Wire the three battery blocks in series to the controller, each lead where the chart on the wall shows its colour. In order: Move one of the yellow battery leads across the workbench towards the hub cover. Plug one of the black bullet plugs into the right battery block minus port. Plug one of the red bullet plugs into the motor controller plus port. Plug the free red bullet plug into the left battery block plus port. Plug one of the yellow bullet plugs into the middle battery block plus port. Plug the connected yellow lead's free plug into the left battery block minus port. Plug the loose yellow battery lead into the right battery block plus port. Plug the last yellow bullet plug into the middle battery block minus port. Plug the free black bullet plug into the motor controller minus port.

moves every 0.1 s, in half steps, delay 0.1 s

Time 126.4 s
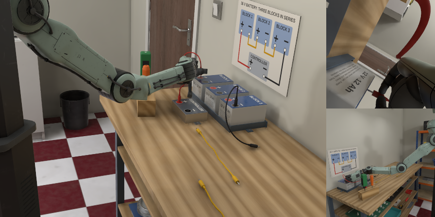C524 R550637671575518563435506575000t521544628i524567631m508554575r486552567e469612550

Rt504520489i504480487
Rt504522487i504478484
Rt505523487i505477484
R500502500
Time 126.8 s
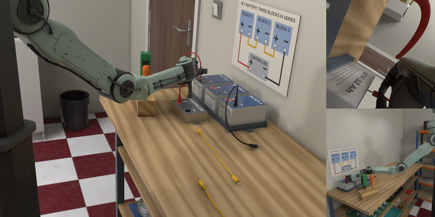C524 R550637670575518563435506575000t521545628i524567632m508554575r486552567e469612550

R500496500
R500490500499500506500
R500486500500500516500t504519489i505479485
R500488497501500520500t503515492i503482489m500500498r500501499
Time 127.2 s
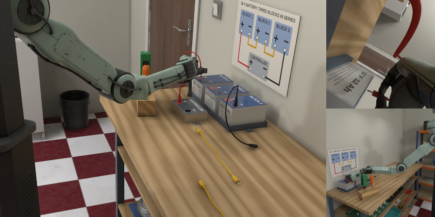C524 R550636670574521563434504575000t521546628i524568632m508554575r486552567e469612550

R500494497t503511495i503486492
Rt502510495i502487492m500500499
Rm500500501r500500501
hold
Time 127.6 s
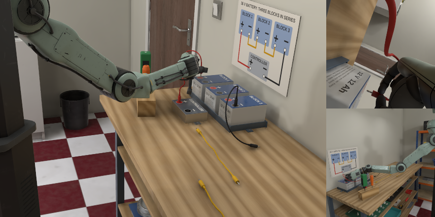C524 R550635670573527563434500575000t521545629i524567632m508554574r486553566e470611550

hold
R500502500505500506500
R500504500509500508500
R500506500507500505500
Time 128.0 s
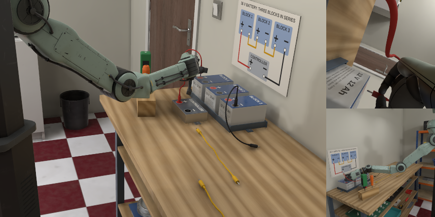C524 R550635670572527564434496575000t521544629i524567632m508555575r486552567e470611550

R500510500
R501508502
R500504503
R500502503
